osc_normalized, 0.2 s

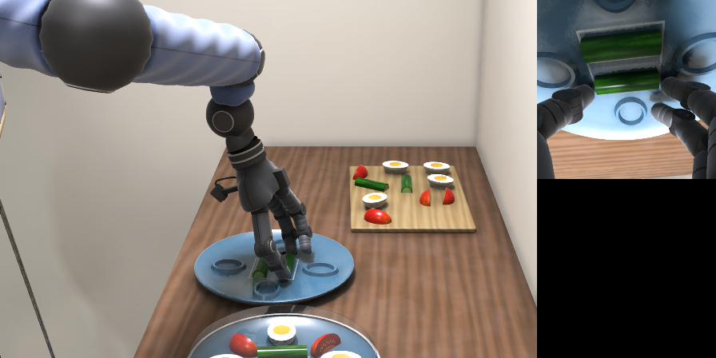R 648 -387 884, 32 -12 -94, 49 87 6, 66, tips 0 -46 176, 15 46 178, -15 39 177. Base. Camera 368 -1653 1529, 18 91 -36, 98 -20 -3

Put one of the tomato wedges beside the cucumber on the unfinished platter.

[0.000, 0.000, 0.000, 0.000, 0.000, 0.000, 0.09, 0.000, 0.006, 0.000, 0.000, -0.013, 0.000, 0.000, 0.030, 0.006, 0.000, 0.000, 0.000]
